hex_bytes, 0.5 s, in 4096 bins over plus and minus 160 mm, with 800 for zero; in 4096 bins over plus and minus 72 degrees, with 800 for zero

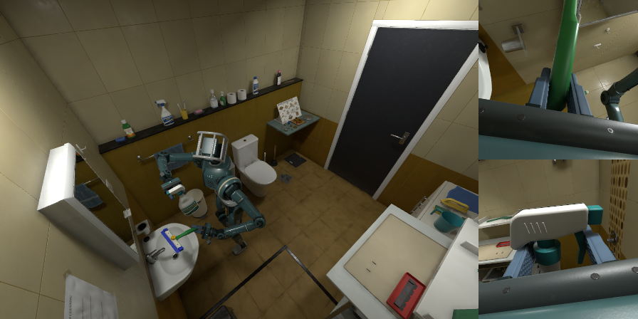R -412 812 647, 61 -3 -79, -79 -4 -61, 63. L -418 1208 650, -95 -29 10, 31 -87 38, 23. Base. Camera 1374, -4 66 75, 100 7 0

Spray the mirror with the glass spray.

3EE7CF7E2800800800736800800800800800800FE1800800800
